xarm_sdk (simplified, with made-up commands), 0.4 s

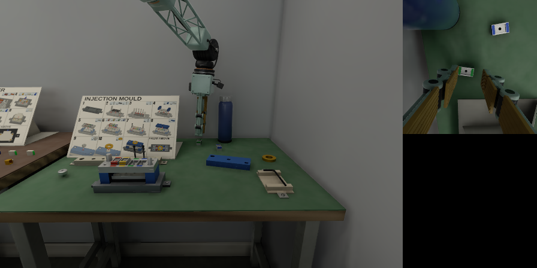R 974 -499 856, -1 8 -100, -98 21 2, 46. Base. Camera 97 -494 1089, 96 -1 -28, -1 -100 -1
arm.set_servo_cartesian([973.7, -499.2, 856.2, 178.6, 4.2, -102.0])
arm.set_gripper_position(221)
base.move(0.0, 0.0, 0.0)

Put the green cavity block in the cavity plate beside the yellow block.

arm.set_servo_cartesian([981.8, -499.3, 838.3, 180.0, 4.2, -102.7])
base.move(0.1, 0.0, 0.0)
